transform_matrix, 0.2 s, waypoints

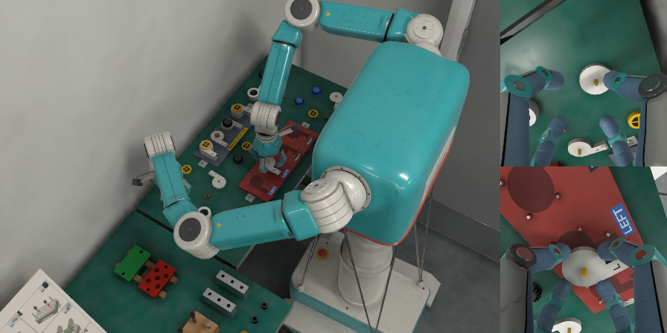R 335 34 848, -1 1 -100, -16 99 1, 39, tips 0 -25 123, 26 0 123, 0 27 123, -26 0 122. L 525 256 861, 0 -1 -100, 98 20 0, 52, tips 0 33 123, 32 0 123, 0 -32 123, -32 0 123. Base. Camera -232 948 2415, 32 -46 -83, -86 -50 -6
right matrix: -0.988 -0.156 -0.007 0.335 -0.156 0.988 0.011 0.034 0.005 0.012 -1.000 0.848; gripper: 0.039; thumb: 0.000 -0.025 0.123; index: 0.026 0.000 0.123; middle: 0.000 0.027 0.123; ring: -0.026 0.000 0.122
left matrix: -0.205 0.979 0.001 0.525 0.979 0.205 -0.006 0.256 -0.006 -0.001 -1.000 0.861; gripper: 0.052; thumb: 0.000 0.033 0.123; index: 0.032 0.000 0.123; middle: 0.000 -0.032 0.123; ring: -0.032 0.000 0.123
base: 0.000 0.000 0.000

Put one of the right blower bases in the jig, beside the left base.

right matrix: -0.988 -0.153 -0.003 0.336 -0.153 0.988 0.012 0.033 0.001 0.012 -1.000 0.847; gripper: 0.035; thumb: 0.000 -0.024 0.123; index: 0.024 0.000 0.122; middle: 0.000 0.024 0.122; ring: -0.025 0.000 0.122
left matrix: -0.205 0.979 0.001 0.526 0.979 0.205 -0.007 0.254 -0.007 -0.001 -1.000 0.857
